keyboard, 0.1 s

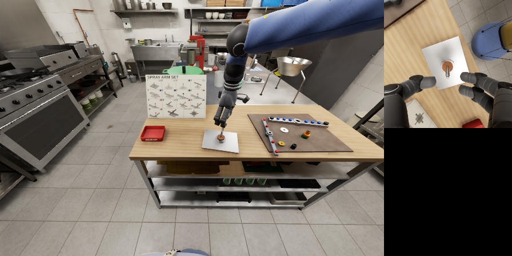R 166 406 527, 0 100 -1, -55 -1 -84, 46, tips 0 -35 159, 15 33 160, -15 33 160. Base. Camera 1410, 0 65 76, 100 0 0

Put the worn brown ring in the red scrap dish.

> f15
